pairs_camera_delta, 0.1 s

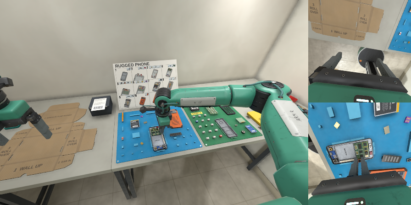R 38 144 648, -1 78 62, -20 -61 77, 10. L -390 106 368, 0 78 62, 98 -12 15, 110. Base. Camera 550, 0 -78 -62

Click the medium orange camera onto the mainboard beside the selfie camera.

R: position x=-27 y=-7 z=+13 rotation rx=+0.2 ry=-0.1 rz=+0.2 grip=-3 | L: position x=+0 y=+0 z=+0
